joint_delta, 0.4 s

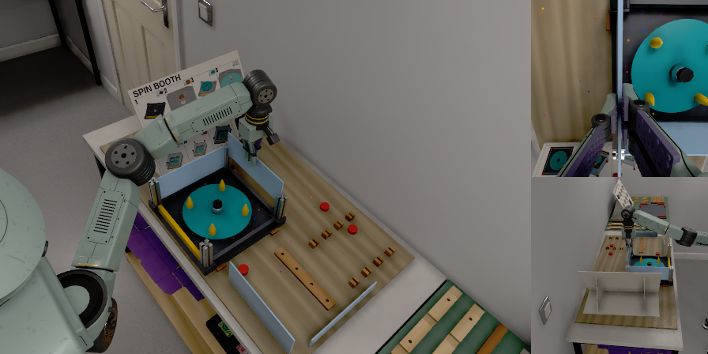R joints -48 113 83 59 73 107 74, 810 165 186, 0 1 -100, -100 -1 0, 3. Torso joints 610. Base. Camera 240 -448 1023, 49 47 -74, 76 -64 9

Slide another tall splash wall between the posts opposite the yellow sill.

R473464510564512459474497 B500500500
